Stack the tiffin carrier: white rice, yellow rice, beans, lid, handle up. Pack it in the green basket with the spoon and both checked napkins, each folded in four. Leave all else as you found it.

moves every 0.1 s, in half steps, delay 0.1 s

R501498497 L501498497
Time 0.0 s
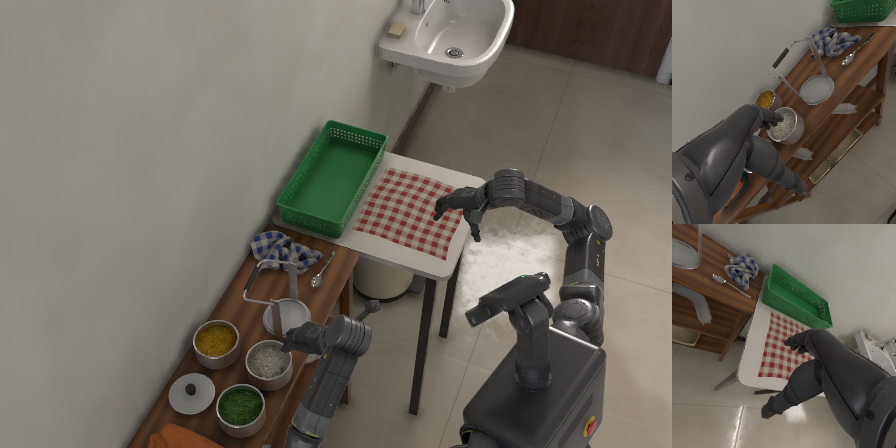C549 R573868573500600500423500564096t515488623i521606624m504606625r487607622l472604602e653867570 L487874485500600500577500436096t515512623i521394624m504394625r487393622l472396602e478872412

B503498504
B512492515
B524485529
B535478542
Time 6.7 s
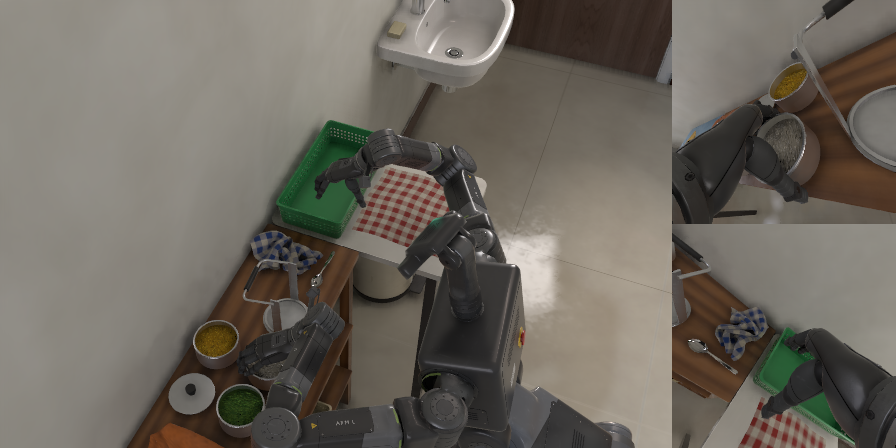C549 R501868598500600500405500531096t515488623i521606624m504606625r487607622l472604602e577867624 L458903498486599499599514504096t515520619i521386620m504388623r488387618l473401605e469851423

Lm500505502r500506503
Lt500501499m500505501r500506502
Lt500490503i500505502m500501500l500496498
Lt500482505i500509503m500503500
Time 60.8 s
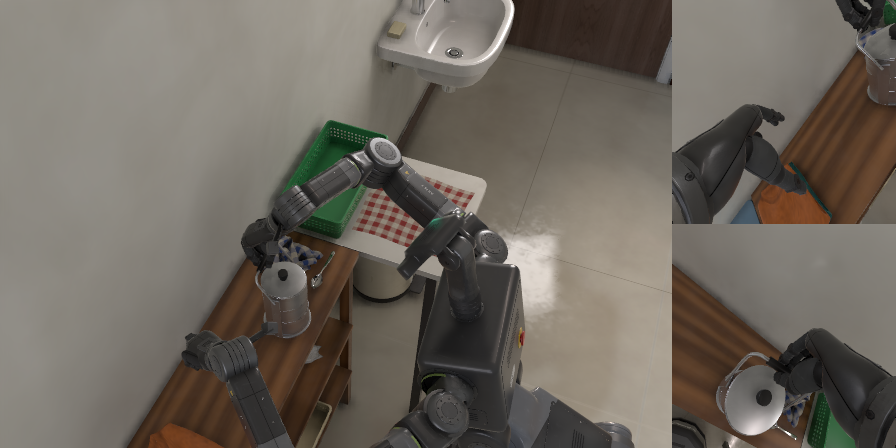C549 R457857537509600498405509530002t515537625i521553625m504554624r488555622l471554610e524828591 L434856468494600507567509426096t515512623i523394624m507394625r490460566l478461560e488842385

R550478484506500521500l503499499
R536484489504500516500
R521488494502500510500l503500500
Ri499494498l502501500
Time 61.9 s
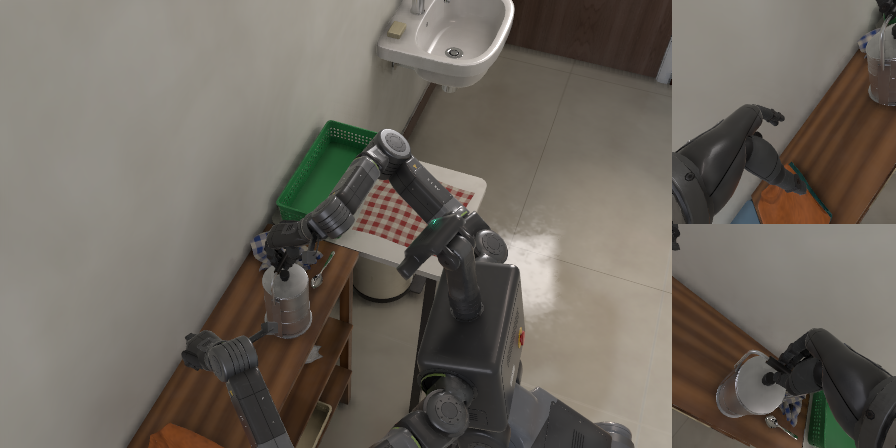C549 R467854534492600503405491530003t516537624i521555626m504555625r488556622l473555609e529826595 L434856468494600506567509426096t515512623i523394624m507394625r490460566l478461560e488842385

R504456501t501523491i499487495m501494497r500498499
R504432501t502527488i499485494m501493496r500497499e508468487
R504418501t502527488i499485494m500492497e509464484
R504402501m500492496e510460480
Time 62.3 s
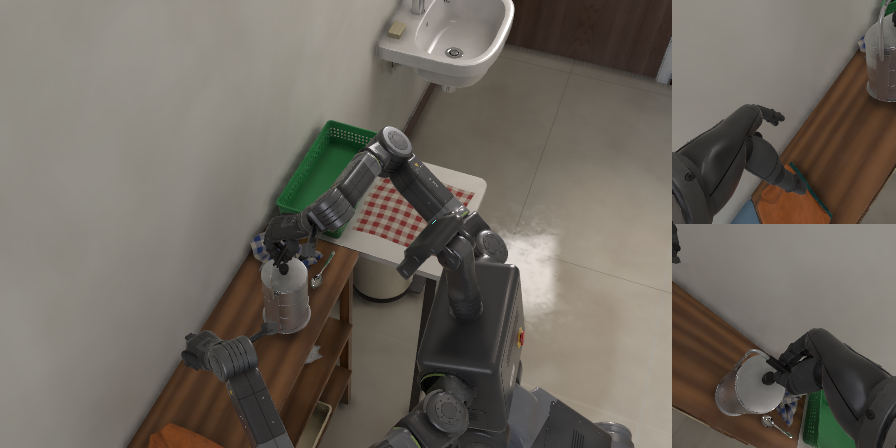C549 R467846534492600503405491530001t516538624i521555626m505554624r488556622l473555609e530823594 L434856468494600506567509426096t515512623i523394624m507394625r490460566l478461560e488843385

R505402502r500497499e508460476
R507408512e512464481
R510418526500502500500e517474494
R518440555e528488518
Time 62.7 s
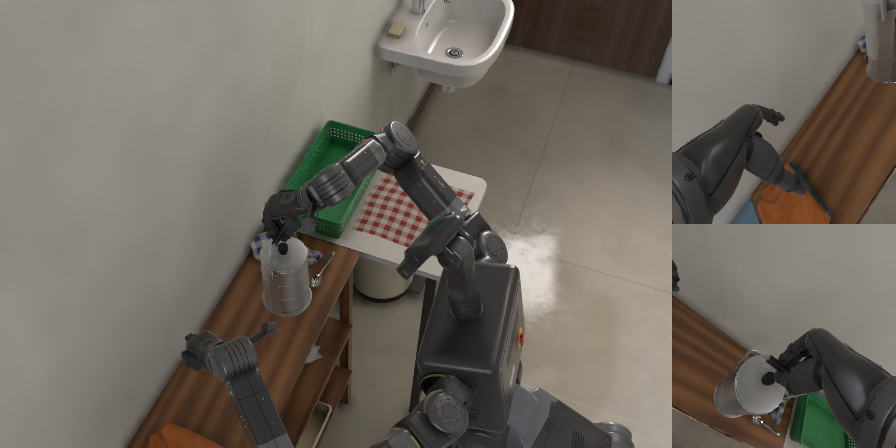C549 R467828535492600503405491530001t516538624i521554626m504554624r487555622l473555609e532815589 L434856468494600506567509426096t515512623i523394624m507394625r490460566l478461560e488843385

R525460580500502500500e539504543
R529480598r501496498e546518558
R532488601500502500500e549524559
R532494599e548528555
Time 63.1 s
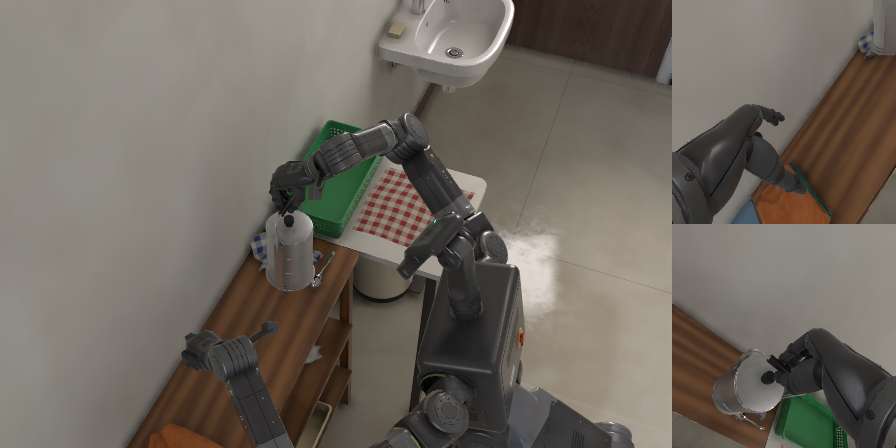C549 R472823552491600503405491531001t516538624i522554626m504554624r487555622l473555609e539815597 L434856468494600506567509426096t515512623i523394624m507394625r490460566l478461560e488842385

R530492595502502499500e548528551
R530490593e549528546
R530492595500502500500i498484493r500498499l500499500e548524540
R529492598e550526537
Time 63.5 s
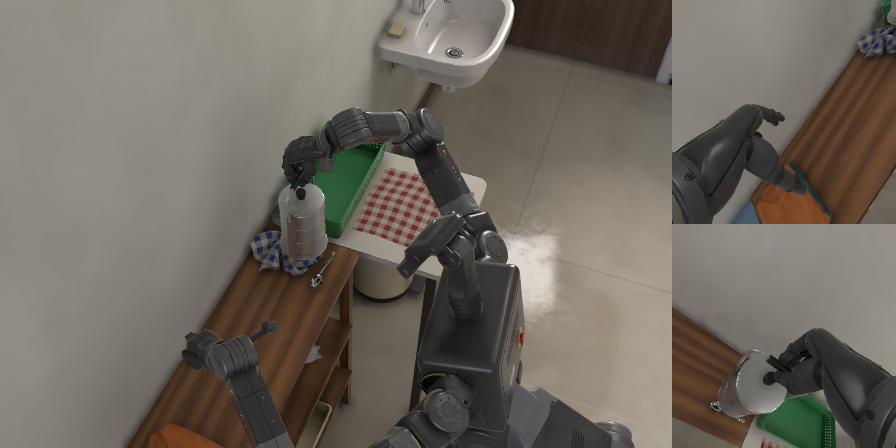C549 R478823572492600503406491532000t516539624i521555626m504553624r488555621l473555609e550821608 L434855468494600506567509426096t515512623i523394624m507394625r490460566l478461560e488843385

R531492597500502500500e548526534
R530492595e544526529
R530492595502502499500e545522524
R530490595502502499500
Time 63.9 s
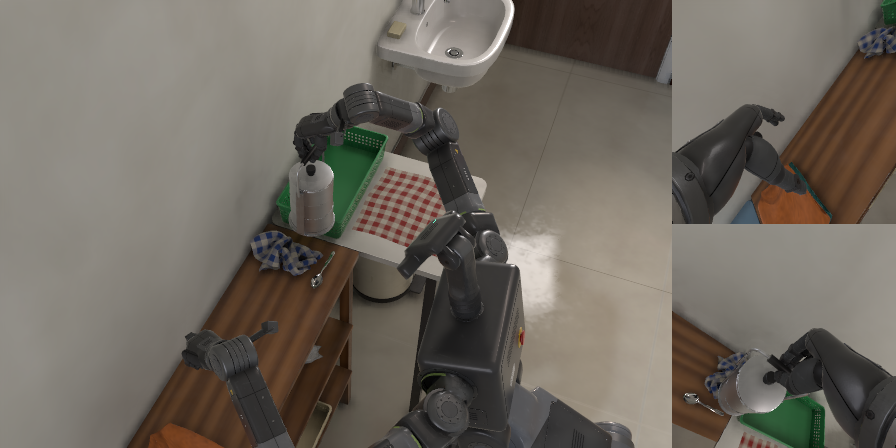C549 R483823593492600503406491534000t516539624i519555626m504553624r487554621l473554609e560827615 L434856468494600506567509426096t515512623i523394624m507394625r490460566l478461560e488843385

R530488595
R530490593500502500500
R530492593t501524489m500493496r500499500
R530492593502502499500
